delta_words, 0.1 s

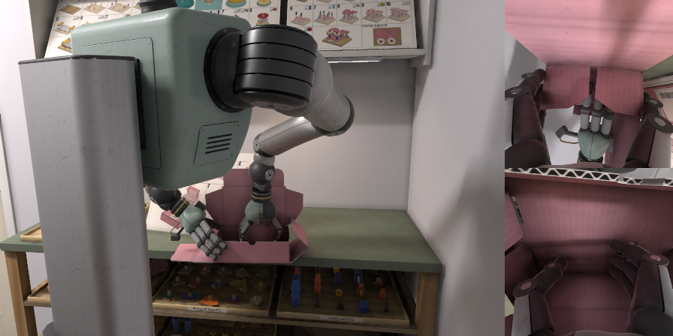R 14 486 1168, -4 99 11, -100 -3 -8, 63, tips 0 -41 145, 23 38 146, 0 39 147, -23 39 147. L -100 468 1145, 76 64 -10, 12 2 99, 126, tips 0 81 140, 23 -68 148, 0 -68 148, -23 -69 148. Base. Camera 508, 0 21 98, 100 2 0

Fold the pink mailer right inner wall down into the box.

R right 1 down 11 near 2 tipright 1 close 1t500500500i500509502m500500500r500500500 L right 5 down 1 away 4 tipaway 1 close 8t500493503i500515503m500509502r500509503 B500500500
